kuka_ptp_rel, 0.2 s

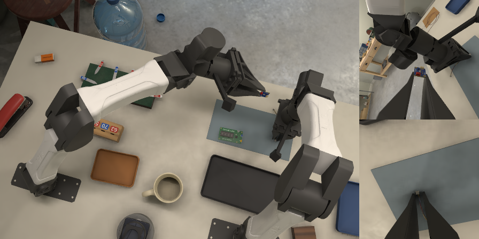R joints -5 24 100 57 90 -1, 374 -331 14, -3 -1 -100, 8 100 -1, 13. L joints 43 40 68 9 56 98, 424 -213 211, 17 -91 -37, -46 26 -85, 17. Camera 115 -81 943, 24 5 -97, 27 -96 1

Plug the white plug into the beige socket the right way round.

R: PTP_REL {A1 0.00, A2 -0.60, A3 0.16, A4 -0.02, A5 0.00, A6 0.00}
L: GRIP(6.8)
